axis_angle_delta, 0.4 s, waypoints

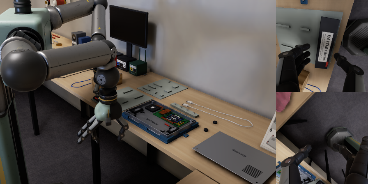R 354 -381 960, 0 -1 -100, -100 0 0, 59, tips 0 -39 145, 23 102 129, 0 38 146, -23 103 129. L 384 219 853, 21 14 -97, -79 -56 -26, 66, tips 0 43 145, 23 -41 146, 0 -41 147, -23 -41 146. Base. Camera 294 -1225 1532, 17 89 -42, 98 -17 2

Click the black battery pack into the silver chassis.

right position: 0.0 0.0 0.0; gripper: 6.1; thumb: 0.0 0.0 0.0; index: 0.0 0.0 0.0; middle: 0.0 0.0 0.0; ring: 0.0 0.0 0.0
left position: 0.1 0.2 -4.5; rotation: 0.21 0.10 -0.97 4.2; gripper: 6.6; thumb: 0.0 0.0 0.0; index: 0.0 0.0 0.0; middle: 0.0 0.0 0.0; ring: 0.0 0.0 0.0
base: 0.0 0.0 0.0
